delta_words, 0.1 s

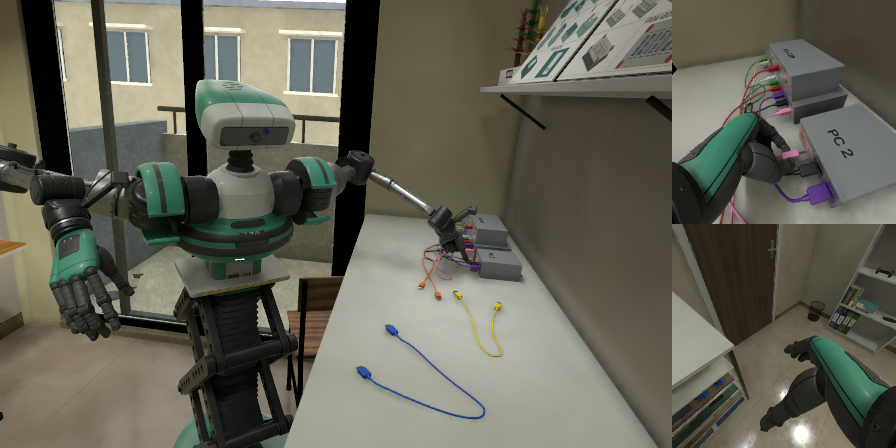R -329 353 649, 46 88 11, 20 1 -98, 96, tips 15 -12 123, 21 106 124, 4 106 125, -13 107 122, -28 104 102. L 471 529 1432, 52 85 -7, -12 0 -99, 1, tips 15 -35 124, 16 -58 125, 7 -45 65, -10 -42 58, -22 -41 52. Base. Camera 568, 2 29 96, 100 -5 0

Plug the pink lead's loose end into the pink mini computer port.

R right 0 L right 0 tipaway 0 close 1t500496499i500505499m500500500r500500501l501501501 B500500500
